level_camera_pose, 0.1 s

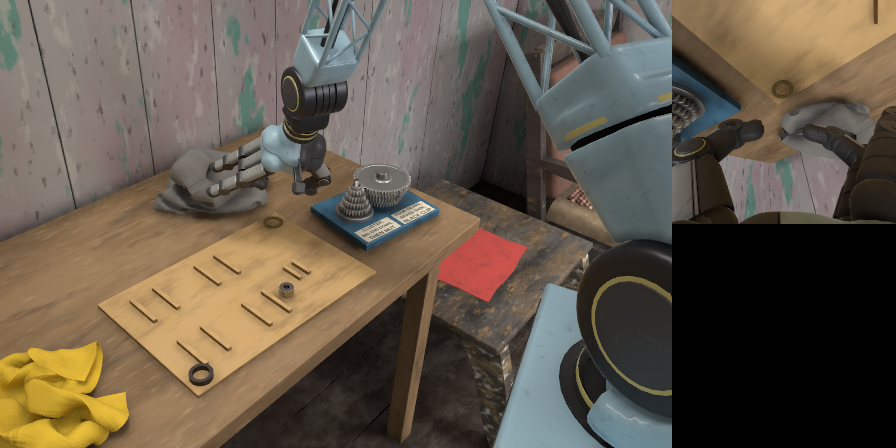R -82 633 1028, -23 89 38, -97 -18 -17, 47, tips 0 -37 159, 30 124 158, 0 34 160, -30 118 163. Camera 1483, 3 57 82, 100 -5 0
R480658507477589538403482483047t500500500i500500500m500500500r500500500

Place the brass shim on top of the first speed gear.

R478664506483595528404490475047t500501499i500501500m500501500r500504496
